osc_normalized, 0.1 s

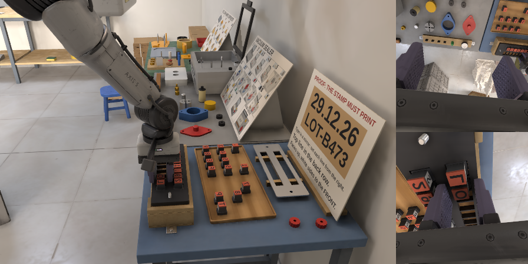R 202 -496 82, 0 0 -100, -100 -6 0, 33. L 444 -63 483, 0 0 -100, 0 -100 0, 94. Base. Camera 274 -1141 546, 3 88 -48, 100 -3 0

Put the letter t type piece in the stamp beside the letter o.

[0.000, 0.000, 0.037, 0.000, 0.000, 0.000, 0.30, 0.000, 0.000, 0.000, 0.000, 0.000, 0.000, -1.00, 0.000, 0.000, 0.000]
